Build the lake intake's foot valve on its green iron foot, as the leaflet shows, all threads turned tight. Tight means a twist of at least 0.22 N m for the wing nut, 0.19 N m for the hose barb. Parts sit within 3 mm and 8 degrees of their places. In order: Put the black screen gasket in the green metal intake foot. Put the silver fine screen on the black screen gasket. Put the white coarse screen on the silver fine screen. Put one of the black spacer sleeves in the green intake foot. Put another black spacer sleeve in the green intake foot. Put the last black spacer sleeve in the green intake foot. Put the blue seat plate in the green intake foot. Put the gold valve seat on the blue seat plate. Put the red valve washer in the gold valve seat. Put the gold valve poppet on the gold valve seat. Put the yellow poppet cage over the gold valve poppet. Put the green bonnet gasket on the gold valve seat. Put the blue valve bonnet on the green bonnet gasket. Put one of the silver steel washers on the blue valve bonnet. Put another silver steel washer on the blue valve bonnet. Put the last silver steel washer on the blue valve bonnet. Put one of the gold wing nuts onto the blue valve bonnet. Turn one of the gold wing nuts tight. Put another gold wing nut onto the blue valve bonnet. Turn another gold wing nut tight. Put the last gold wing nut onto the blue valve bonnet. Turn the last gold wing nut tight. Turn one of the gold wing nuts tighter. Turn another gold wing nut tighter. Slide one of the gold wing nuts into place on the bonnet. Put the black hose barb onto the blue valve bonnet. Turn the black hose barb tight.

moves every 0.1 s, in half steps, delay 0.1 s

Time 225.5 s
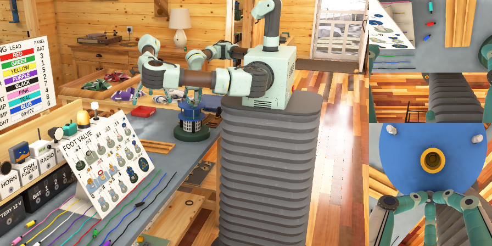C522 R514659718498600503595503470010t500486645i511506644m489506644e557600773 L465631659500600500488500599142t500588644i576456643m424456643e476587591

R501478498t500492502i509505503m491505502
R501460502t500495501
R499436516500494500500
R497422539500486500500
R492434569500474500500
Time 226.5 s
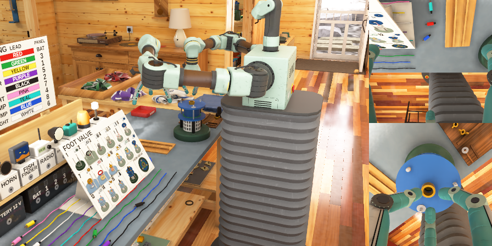C522 R511648741499600502600501499031t500477647i520511647m479512646e571590780 L465631659500600500488500599142t500588644i576456643m424456643e476587591

R487544621501452498500
R487544621500452500500
R486546621500452500500
R486550621500452500500
R487558617500452500500
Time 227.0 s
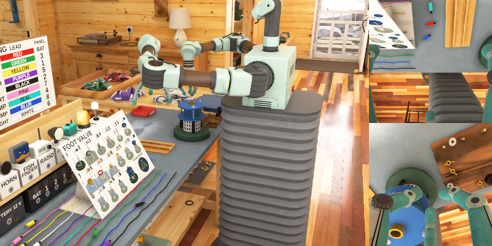C522 R508657765500600501595500530031t500477647i520511647m479512646e576592782 L465631659500600500488500599142t500588644i576456643m424456643e476587591

R486570611500456500500
R489588595502462501500
R491604574502470501500
R495614546502480501500
R497614524502488501500
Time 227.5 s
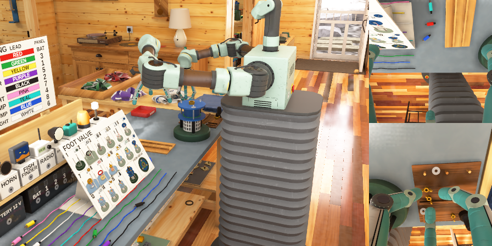C522 R505674787500600500582500558031t500477647i520511647m479512646e574600782 L465631659500600500488500599142t500588644i576456643m424456643e476587591

R500600508
R502580501
R503552497
R501530496
R501514496499500502500
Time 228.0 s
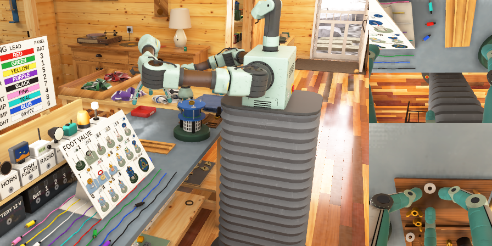C522 R504695791500600500579499562031t500477647i520511647m479512646e570611779 L465631659500600500488500599142t500588644i576456643m424456643e476587591

hold
hold
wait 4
R501494496
hold
hold
